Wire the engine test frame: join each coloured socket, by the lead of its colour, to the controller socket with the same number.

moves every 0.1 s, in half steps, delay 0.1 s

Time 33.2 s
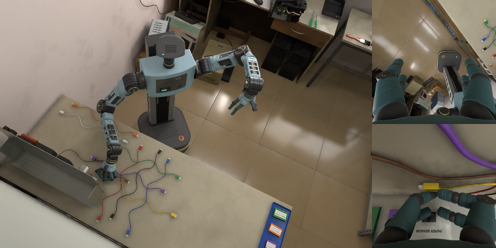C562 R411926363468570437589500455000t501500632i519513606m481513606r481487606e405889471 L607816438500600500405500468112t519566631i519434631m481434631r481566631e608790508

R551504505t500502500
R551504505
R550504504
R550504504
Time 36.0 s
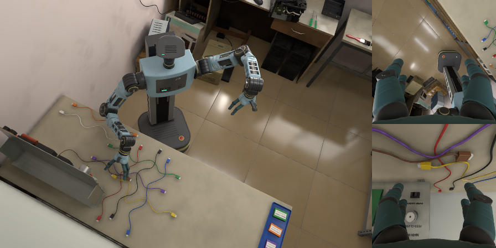C562 R431908370469571437590500456112t518435631i519565631m481565631r481434631e409891467 L607816437500600500405500468112t519566631i519434631m481434631r481566631e608790508

R518484536i500488500m500488500
R523478549t500510499i500489499m500489499r500510499
R524476551t500511500i500489500m500489500r500511500
R516482537t500511500i500488500m500489500r500511500
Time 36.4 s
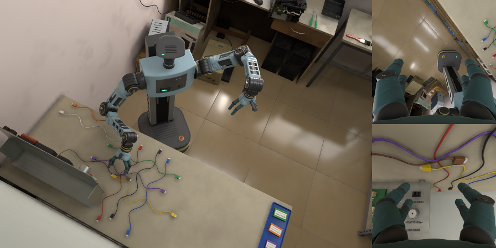C562 R434906376469571436590500456086t519449631i519551631m481551631r481448631e409891469 L607816437500600500405500468112t519566631i519434631m481434631r481566631e608790508

Rt500512500i500488500m500488500r500512500
Rt500511500i500489500m500489500r500511500
Rt500511500i500488500m500488500r500511500
Rt500512500i500488500m500488500r500512500
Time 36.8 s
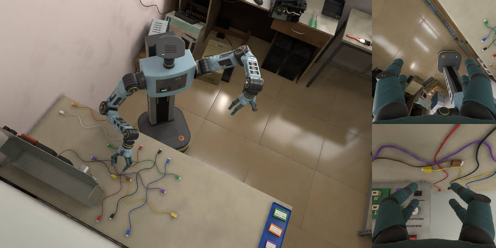C562 R436904379469571437590500456058t519464631i519538631m481538631r481461631e409891471 L607816437500600500405500468112t519566631i519434631m481434631r481566631e608790508

Rt500512500i500488500m500488500r500512500
Rt500505500i500495500m500493500r500511500 B499499503
Rt500504500i500494500m500494500r500506500 B497497515
Rt500504499i500495499m500496499r500504499 B495494532
